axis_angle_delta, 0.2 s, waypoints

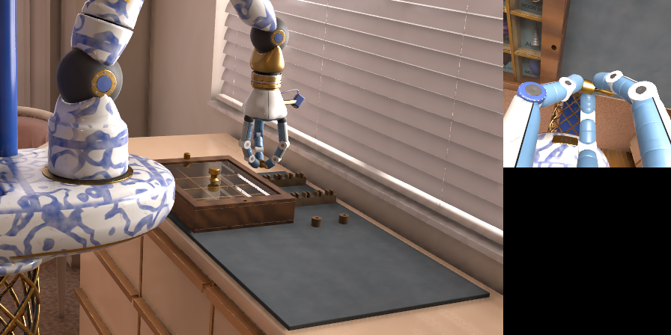R 422 33 173, 0 0 -100, -28 -96 0, 12, tips 0 -13 146, 14 8 147, -11 7 146. Base. Camera -324 -1386 614, 44 86 -27, 90 -44 7

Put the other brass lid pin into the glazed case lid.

position: 0.4 2.8 0.7; rotation: 0.04 0.00 1.00 12.5; gripper: 0.0; thumb: 0.0 1.1 -0.5; index: -1.6 -0.9 -0.8; middle: 1.2 -0.7 -0.7
base: 0.0 0.0 0.0
